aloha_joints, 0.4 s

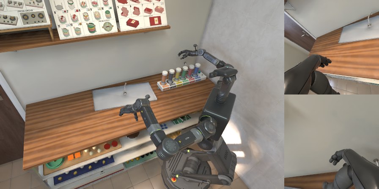R joints 75 90 -63 74 107 -39 45, 513 -627 1131, 62 53 -58, 65 -76 0, 57, tips 15 11 124, 24 82 125, 6 82 125, -10 40 66, -22 39 60. L joints 118 66 -100 103 81 -71 38, 510 338 1110, 0 0 -100, -100 0 0, 96, tips 15 12 123, 21 -106 124, 4 -106 125, -13 -107 122, -28 -104 102. Torso joints 301. Base. Camera 54 1007 2064, 35 -65 -68, -86 -52 4
[2.057, 1.156, -1.751, 1.790, 1.410, -1.243, 0.668, 1.00, 0.015, 0.012, 0.123, 0.021, -0.106, 0.124, 0.004, -0.106, 0.125, -0.013, -0.107, 0.122, -0.028, -0.104, 0.102, 1.310, 1.578, -1.108, 1.295, 1.871, -0.685, 0.778, 0.59, 0.015, 0.011, 0.124, 0.024, 0.082, 0.125, 0.006, 0.082, 0.125, -0.010, 0.040, 0.066, -0.022, 0.039, 0.060, 0.301, 0.000, 0.000, 0.000]

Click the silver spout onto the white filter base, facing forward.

[2.057, 1.156, -1.751, 1.789, 1.411, -1.242, 0.667, 1.00, 0.015, 0.012, 0.123, 0.021, -0.106, 0.124, 0.004, -0.106, 0.125, -0.013, -0.107, 0.122, -0.028, -0.104, 0.102, 1.308, 1.565, -1.102, 1.336, 1.807, -0.678, 0.835, 0.59, 0.016, 0.011, 0.124, 0.024, 0.082, 0.125, 0.005, 0.082, 0.125, -0.010, 0.040, 0.066, -0.021, 0.039, 0.060, 0.302, 0.000, 0.000, 0.000]
